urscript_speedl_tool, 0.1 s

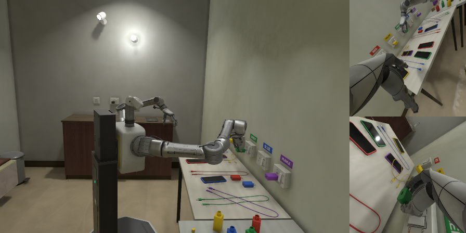R 480 534 1602, 34 94 5, -11 -1 99, 38, tips 14 25 134, 25 80 135, 6 79 136, -11 47 60. L -31 488 2087, 7 100 -4, -85 9 53, 104, tips 9 10 133, 25 -112 135, 6 -113 135, -11 -113 131. Base. Camera 690, 1 19 98, 100 -4 0

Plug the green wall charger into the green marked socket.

speedl(in_tool([-0.028, -0.004, 0.010, 0.00, 0.00, 0.00]), a=5) # right
rq_move(198) # right
set_thumb([0.000, 0.000, 0.000]) # right
set_index([0.000, 0.000, 0.000]) # right
set_middle([0.000, 0.000, 0.000]) # right
set_ring([0.000, 0.000, 0.000]) # right
speedl(in_tool([0.000, 0.000, 0.000, 0.00, 0.00, 0.00]), a=5) # left
rq_move(0) # left
set_thumb([0.000, 0.000, 0.000]) # left
set_index([0.000, 0.000, 0.000]) # left
set_middle([0.000, 0.000, 0.000]) # left
set_ring([0.000, 0.000, 0.000]) # left
set_base([0.000, 0.000, 0.00])
